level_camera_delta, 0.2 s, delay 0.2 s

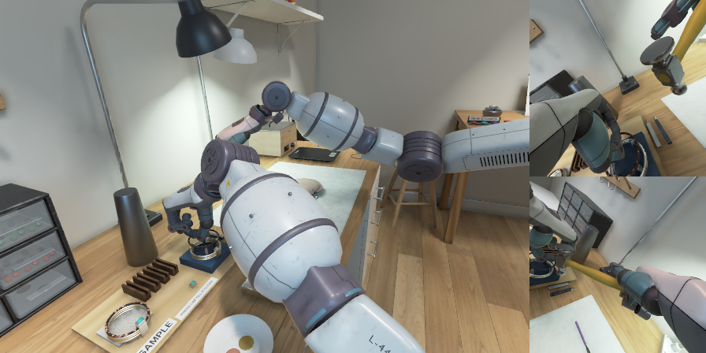R -115 289 779, -13 99 5, -99 -13 -6, 0, tips 83 119 97, 33 54 71, 7 54 66. L -197 368 550, -11 99 7, 93 13 -34, 0, tips 24 -48 133, 28 -65 135, 9 -55 79. Base. Camera 426, -2 38 93, 100 6 0

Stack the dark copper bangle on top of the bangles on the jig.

R500499500499500500500t501499501i500502499m500502500 L501505500499499500500t501490495i502509495m500500500 B500500500
